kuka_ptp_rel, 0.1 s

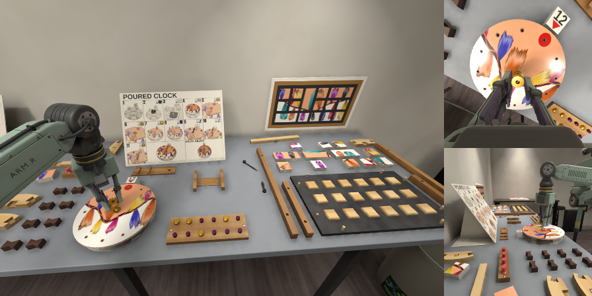R joints -92 106 78 101 -108 -98 -50, 603 304 952, 0 0 -100, 61 -79 0, 22. Torso joints 613. Base. Camera 245 -2 1362, 83 -2 -55, -2 -100 0

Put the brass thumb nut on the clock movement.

PTP_REL {A1 -0.13, A2 -0.20, A3 0.65, A4 0.37, A5 0.32, A6 0.66, A7 -0.02}
GRIP(0.0)
